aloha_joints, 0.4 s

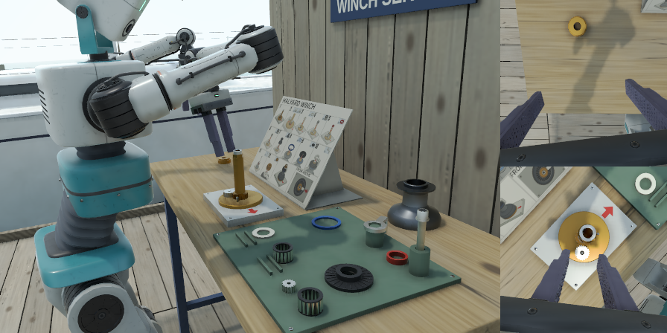R joints 108 11 -93 108 -78 99 -21, 364 -40 156, 12 -23 -97, -90 -44 0, 43. L joints 109 64 -89 93 -80 108 -149, 450 379 219, 0 0 -100, 0 -100 0, 128. Torso joints 365. Base. Camera -129 -1034 429, 48 83 -28, 86 -51 -5
[1.906, 1.110, -1.545, 1.625, -1.396, 1.886, -2.595, 1.00, 1.888, 0.194, -1.622, 1.878, -1.366, 1.731, -0.367, 0.34, 0.365, 0.000, 0.000, 0.000]

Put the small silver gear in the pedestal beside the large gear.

[1.906, 1.111, -1.545, 1.628, -1.397, 1.884, -2.593, 1.00, 2.056, 0.358, -1.627, 1.936, -1.239, 1.735, -0.576, 0.34, 0.366, 0.000, 0.000, 0.000]
